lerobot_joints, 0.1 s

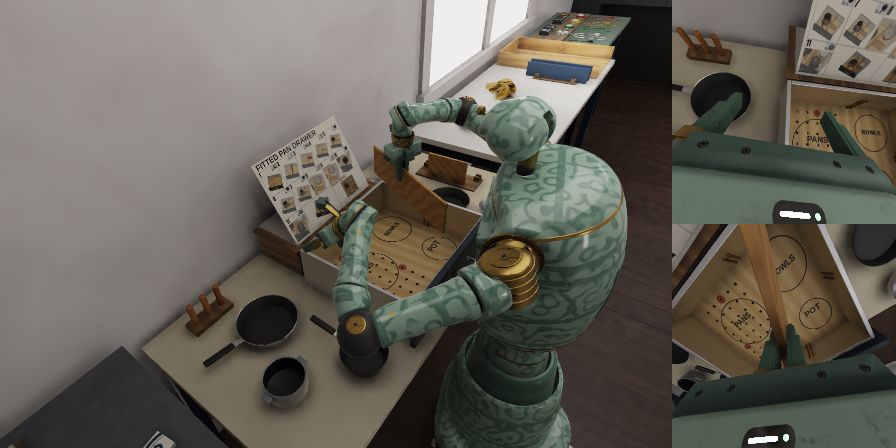R joints 102 50 -75 116 147 -133 -25, 443 -222 1030, 0 -1 -100, -63 -77 1, 9. L joints 84 42 -69 120 72 -91 -99, 572 115 1008, 68 -25 -69, -34 -94 0, 110. Torso joints 269. Base. Camera 119 876 1768, 36 -69 -63, -91 -41 -8
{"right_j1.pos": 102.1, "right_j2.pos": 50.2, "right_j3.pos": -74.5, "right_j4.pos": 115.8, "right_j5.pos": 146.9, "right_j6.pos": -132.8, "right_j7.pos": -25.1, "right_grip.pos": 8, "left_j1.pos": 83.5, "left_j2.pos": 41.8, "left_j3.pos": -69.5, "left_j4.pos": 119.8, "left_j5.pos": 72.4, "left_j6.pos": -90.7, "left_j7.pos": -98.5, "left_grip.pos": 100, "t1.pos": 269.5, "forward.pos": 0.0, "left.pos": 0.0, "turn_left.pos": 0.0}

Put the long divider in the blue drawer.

{"right_j1.pos": 96.9, "right_j2.pos": 45.7, "right_j3.pos": -72.6, "right_j4.pos": 115.3, "right_j5.pos": 142.5, "right_j6.pos": -132.1, "right_j7.pos": -31.7, "right_grip.pos": 0, "left_j1.pos": 83.5, "left_j2.pos": 41.9, "left_j3.pos": -69.4, "left_j4.pos": 119.8, "left_j5.pos": 72.3, "left_j6.pos": -90.6, "left_j7.pos": -98.6, "left_grip.pos": 100, "t1.pos": 269.5, "forward.pos": 0.0, "left.pos": 0.0, "turn_left.pos": 0.0}
